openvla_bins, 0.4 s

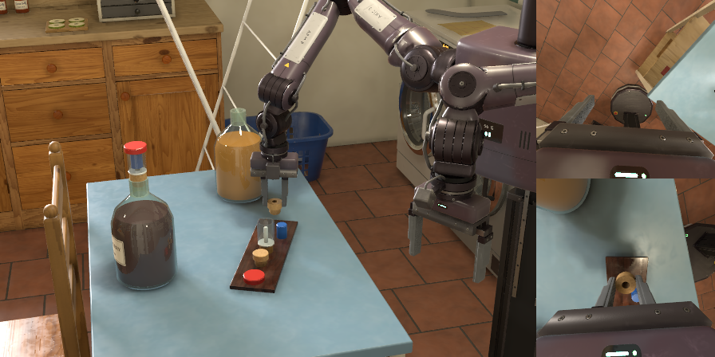R 17 54 1902, 2 91 42, 100 3 -9, 34. L 286 131 1249, 2 91 42, -70 -28 66, 110. Base. Camera 919, -2 -91 -42

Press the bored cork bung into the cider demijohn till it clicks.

116 56 120 128 128 128 0 128 128 128 128 128 128 255 128 128 128
